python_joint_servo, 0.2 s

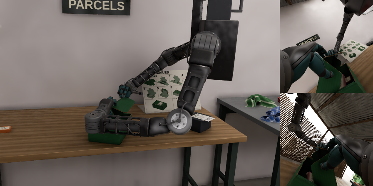R joints 65 35 -104 77 15 55 44, 477 15 167, -3 84 -55, -9 54 84, 53, tips 15 13 124, 24 84 125, 6 79 125, -10 41 62. L joints 7 27 2 81 120 -90 -94, 460 222 168, 11 -83 -54, 0 55 -84, 62, tips 15 -8 124, 24 -86 125, 6 -84 125, -10 -40 65. Torso joints 409. Base. Camera -24 1416 597, 27 -93 -25, -96 -28 3
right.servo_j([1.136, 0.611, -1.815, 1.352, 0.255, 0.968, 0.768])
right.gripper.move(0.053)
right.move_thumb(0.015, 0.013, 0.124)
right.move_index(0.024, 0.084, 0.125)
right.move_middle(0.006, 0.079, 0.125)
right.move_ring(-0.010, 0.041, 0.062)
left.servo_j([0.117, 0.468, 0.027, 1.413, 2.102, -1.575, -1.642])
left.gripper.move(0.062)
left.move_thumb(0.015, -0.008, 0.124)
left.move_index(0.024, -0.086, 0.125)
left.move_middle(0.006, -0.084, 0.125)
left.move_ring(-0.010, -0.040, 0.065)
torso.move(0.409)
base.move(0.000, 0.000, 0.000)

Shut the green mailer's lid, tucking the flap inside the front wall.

right.servo_j([1.194, 0.620, -1.838, 1.337, 0.282, 0.990, 0.925])
right.gripper.move(0.049)
right.move_thumb(0.014, 0.015, 0.124)
right.move_index(0.024, 0.079, 0.125)
right.move_ring(-0.010, 0.041, 0.060)
left.servo_j([0.173, 0.517, 0.005, 1.383, 2.147, -1.566, -1.481])
left.gripper.move(0.061)
left.move_thumb(0.015, -0.009, 0.124)
left.move_index(0.024, -0.085, 0.125)
left.move_middle(0.006, -0.085, 0.125)
torso.move(0.410)
